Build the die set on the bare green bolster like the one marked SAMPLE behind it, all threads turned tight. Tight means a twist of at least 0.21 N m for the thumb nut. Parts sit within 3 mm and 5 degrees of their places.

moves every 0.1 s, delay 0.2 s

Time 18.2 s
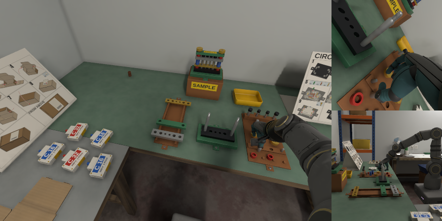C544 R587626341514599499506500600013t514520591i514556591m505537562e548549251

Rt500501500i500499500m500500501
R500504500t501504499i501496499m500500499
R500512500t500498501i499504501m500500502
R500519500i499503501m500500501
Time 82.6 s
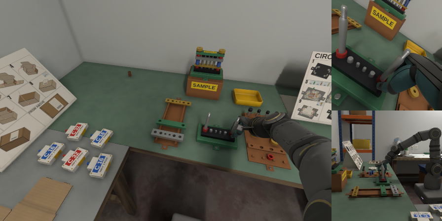C544 R567627349473596508523499597008t512524605i513552606m505537554e549550253

R500499501t500498500i500502500
R500492501t500495500i499507500m500500501
R500483501t501494500i500508500m500501503
R501468500t501496500i500506499m500500504
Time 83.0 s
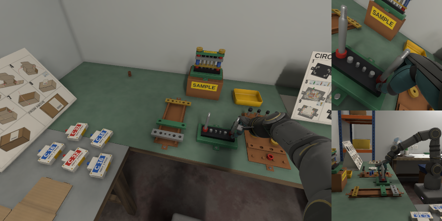C544 R567626349473596508523499597012t512522605i513554606m505537554e549550253

R501455500i500502499m500500504
R501447500m500499504
R501447500m500499504
R500457500t500501500
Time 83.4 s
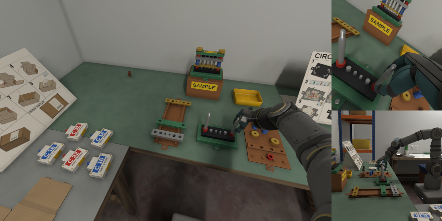C544 R567615349473596508523498597019t513517605i513561605m505537559e548550250

R500469500m500500502
R500482500
hold
hold
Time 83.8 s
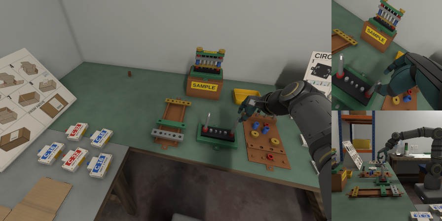C544 R566601349473596508523499597018t513518605i512561605m505536562e548550247

hold
R501500501
hold
Rt500499500i500501501m500500501
Rt500493501i501508502m500500508
Rt500483501i502516501m499511528
Rt500476499i502523499m497535540
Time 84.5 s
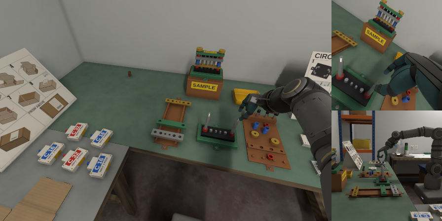C544 R567600349473596508523499597019t513518605i512562606m505536563e548550247

Rt500477497i505520497m499547534
Rt500485497m500540516
Rm500525503
Ri501504499m500512500
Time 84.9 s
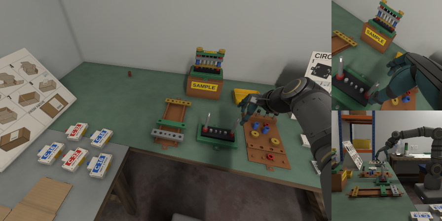C544 R567600349473596508523499597072t513494604i516585605m503572605e548550247

Rt500499500m500506500
hold
hold
R496497505500500499500t500509502i500496501m500497500
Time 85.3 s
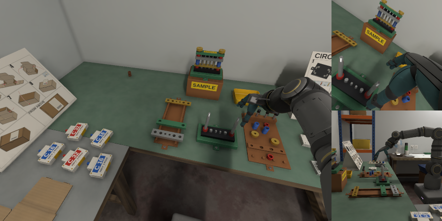C544 R567600349473596508523499597081t513489603i518588605m504589606e548550247

R490495511t500514501i500490501m500492499
R480497522499500497500t500515501i500488501m500489500
R472502532499500496500t500511500i500488500m500489500
R463508540498500494500t500511500i500489500m500488500
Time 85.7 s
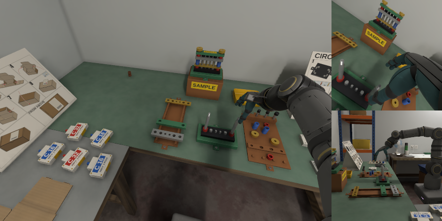C544 R565599351474596508523498597071t513499605i518582606m504584605e547550247

R459512544498500494500t500505500i500489500m500488500
R457515546499500494500t500506500i500496500m500489500
R457517546499500494500t500504500i500496500m500495500
R457518546499500494500i500497500m500497500
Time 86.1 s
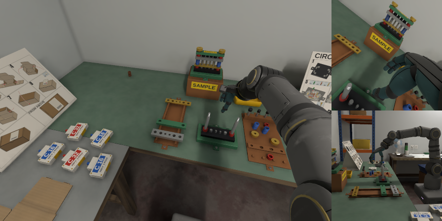C544 R552602364481598505523500597047t513510605i518568606m504570605e547551257

R457519546499500494500i500496500
R458520545499500493500i500498500
R458521545499500493500t500502500i500498500m500498500
R459523545499500494500t500501500i500500499m500499500
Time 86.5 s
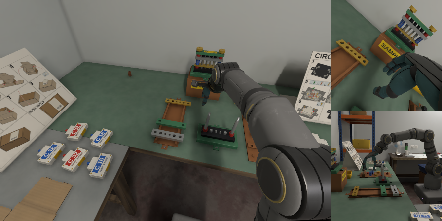C544 R538608380488599503523500597040t513513605i518565606m504565606e545554272

R460524544499501494500
R463525541499500494500i500501500
R466524536499500495500
R475521527
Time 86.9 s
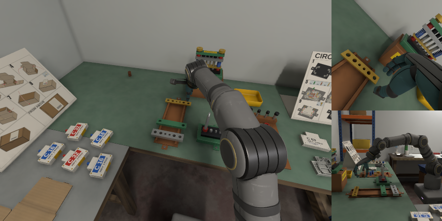C544 R524616395496600501523500597038t513514605i518564605m504564605e539564289

R484516517500500498500
R493509509
hold
hold
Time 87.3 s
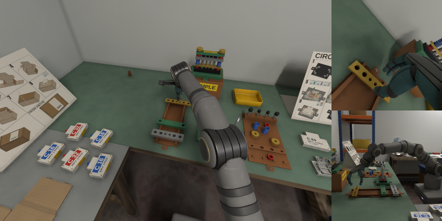C544 R516623403500600500523500597038t513514605i518565605m504564605e532578301

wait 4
R500499499
hold
hold
hold
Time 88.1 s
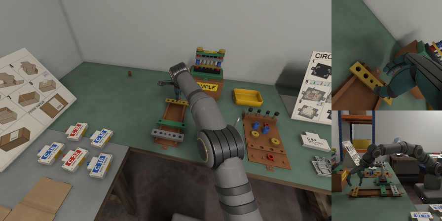C544 R515624404500600500523500597038t513514605i518565605m504564605e532580302

R501504500
R501509499
R501516499
R501520499
R501519500
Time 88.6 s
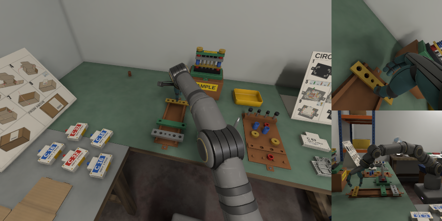C544 R515625404500600500523500597038t513514605i518565605m504564605e531580302

R501515500
hold
R501503500
hold
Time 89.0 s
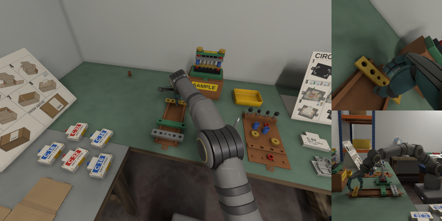C544 R515631404500600500523500597038t513514605i518565605m504564605e531580302

hold
hold
Rt500505500i500495500m500495500
hold
Rt500505500i500494500m500494500
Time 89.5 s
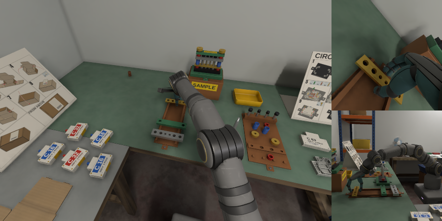C544 R515632404500600500523500597038t513514605i518565605m504564605e531580302

Rt500505500i500494500m500494500
Rt500505500i500494500m500494500
Rt500505500i500494500m500494500
Rt500502499i500498499m500499499
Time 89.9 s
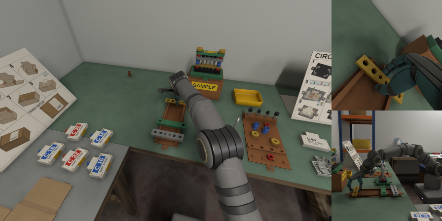C544 R515632404500600500523500597025t513520605i518557606m504557606e531580302

Rt500510497i500494498m500497498
Rt501519494i499490496m500495497
Rt502523492i499487495m500493497
Rt502522493i499487496
Rm500492497
Ri500486496
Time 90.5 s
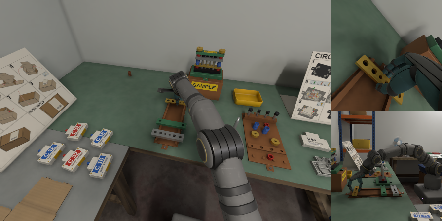C544 R515632404500600500523500597021t513522604i517555605m504556605e531580302

hold
hold
R502492499
R503484496
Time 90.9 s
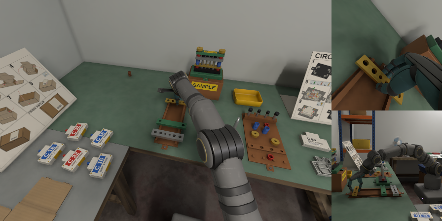C544 R515632404500600500523500597021t513522604i518555605m503555605e531580302

R509473488
R515466479
R523462469
R528462462
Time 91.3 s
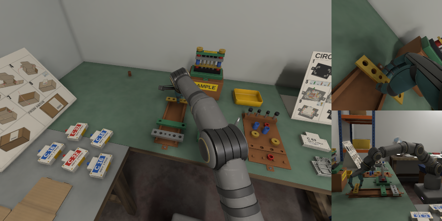C544 R516627402500600500523500597021t513522604i518555605m503555605e532578300

R532465457
R534468454
R535471453
R535473452
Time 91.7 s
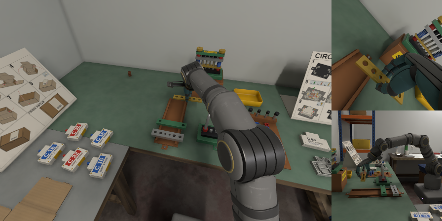C544 R526614389500600500523500597021t513522604i518555605m503555605e537564288

R536475452
R536477451
R536479451
R536482451
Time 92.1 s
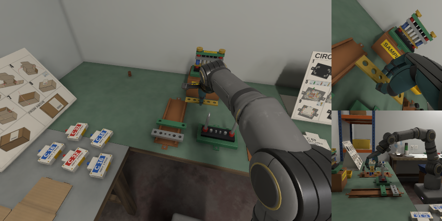C544 R538606373500600501523499597021t513522604i518555605m503555605e543554271

R533487456
R528492463
R519500475
R512505486
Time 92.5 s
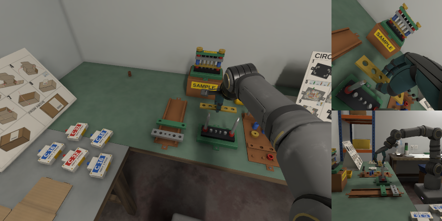C544 R549600357500600501523499597021t513522604i518555605m503555605e546550254

R505506495
hold
R501501500
hold
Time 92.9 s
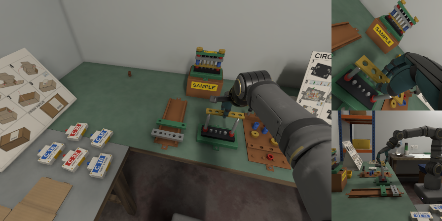C544 R553601352500600500523500597021t513522604i518555605m503555605e547550248

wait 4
R500500501
hold
hold
hold
R501503500501500501500
R501506500501501502500
R501511500
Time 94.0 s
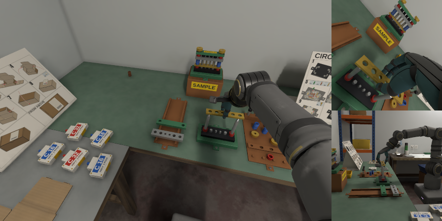C544 R553602352500600500523500597021t513522604i518555605m503555605e547550248

R501515500
R501518500
R501520500
R501524501
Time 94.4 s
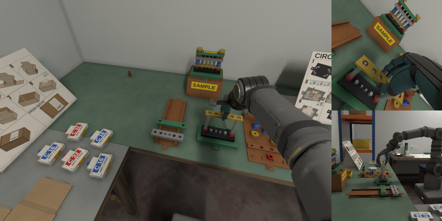C544 R553605352498600501524500597021t513522604i518555605m503555605e547550248

R501529500
R500532500
R500532500
R500528500
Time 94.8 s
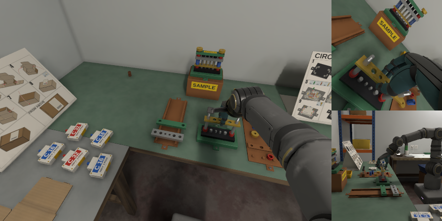C544 R553613352498600501524500597021t513522604i518555605m503555605e547550249

R501522500
R501512500
hold
R500501500
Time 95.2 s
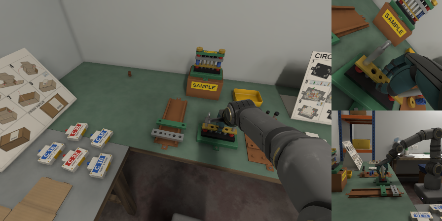C544 R553623352498600501524500597021t513522604i518555605m503555605e547550252

hold
hold
hold
R501500500t502511497i499493498m500496499
Rt500499500i500499500m500499500
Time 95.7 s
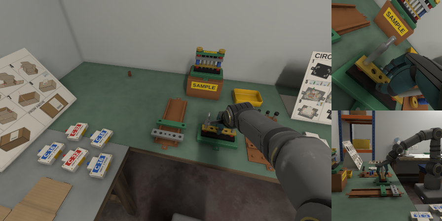C544 R553625352498600501524500597022t513521604i518555605m503556605e547550252

Ri500501500m500501500
Rt500499500i500502500m500502500
Rt500499500i500502500m500502500
R500498501t500498500i500503500m500503500
R500492501t500495500i500506500m500506500
R501483501t500496500m500505500
R502470500
R504457501
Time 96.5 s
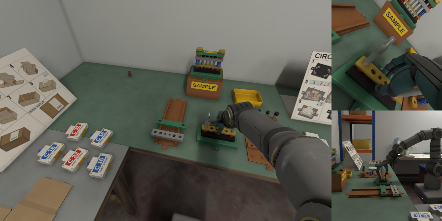C544 R553624352498600501524500597029t513518604i518559606m503560605e547550252

R510448502
R519445505
R532452508500502500500
R544463511
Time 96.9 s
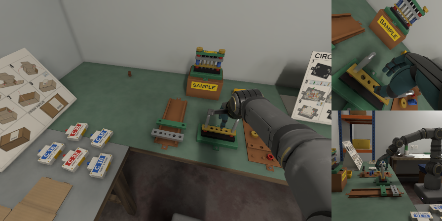C544 R554612353498600501524499597035t513515604i518563606m503563605e547550249

R554481513499503499500
R559496514499503499500
R559511515500503499500
R557522514500503499500
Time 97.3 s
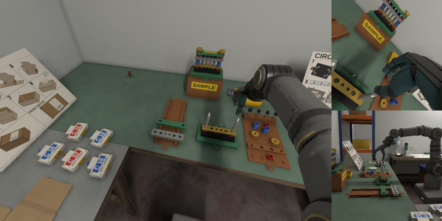C544 R567598356498600501526500597035t513515604i518563606m503563605e548550253

R553533513500503499500
R547540512
R538545509500502499500
R528545506
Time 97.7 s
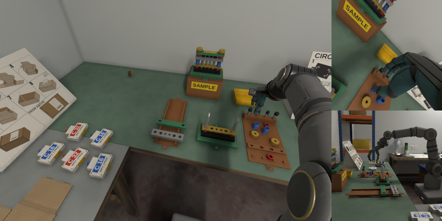C544 R586604361499600500529500596035t513515604i518563606m503563605e550552264

R517538504
R509528502501501500500
R504516501
hold
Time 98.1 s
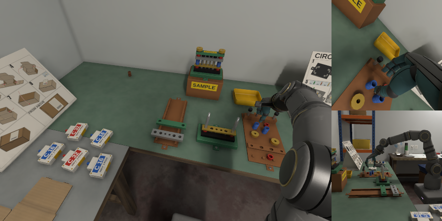C544 R597619363500600500531500595035t513515604i518563606m503563605e553555272

hold
hold
hold
R500506500t500502500i500498500m500498500
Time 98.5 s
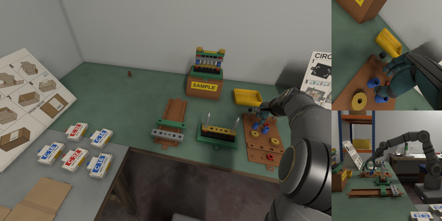C544 R598623364500600500531500595035t513515604i518563606m503563605e554555273

R500513500
R500518500
R500517500
R500511500
R500506500
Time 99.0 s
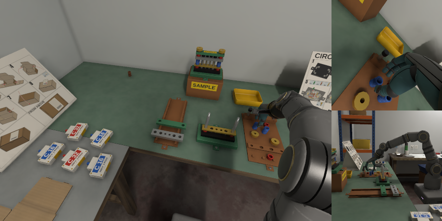C544 R598626364500600500531500595032t513517604i518561606m503561605e554556274

hold
hold
hold
Rt501506500i500495500m500495500
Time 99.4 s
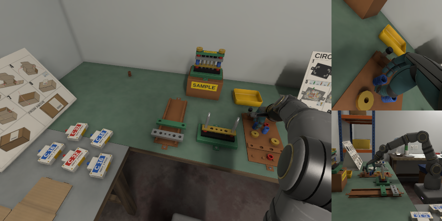C544 R598629364500600500531500595032t513517604i518561606m503561605e555556274

Rt500508500i501496500
Rt500509499i500492498m500492497
Rt501509499i500492498m500492497
Rt501509499i500492498m500493497
Rt501509499i500492498m500493497
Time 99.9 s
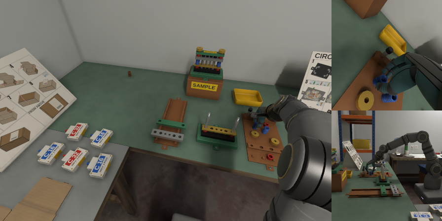C544 R598629364500600500531500595020t513524604i519557605m503556605e555556274

Rt500511498m501493497
Rt500512497i499493497
Rt499513497
hold
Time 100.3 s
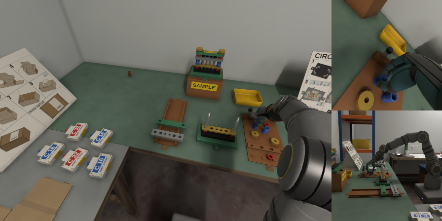C544 R598629364500600500531500595012t514526605i519551604m503551603e555556274

hold
R499492500t500514496
R496483500
R485470499499499500500
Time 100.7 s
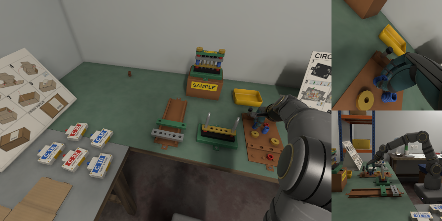C544 R598629364500600500531500595012t513526605i519550603m504551603e555556274

R472461497
R460457494499498500500
R452458492499498500500
R446461492498498500500
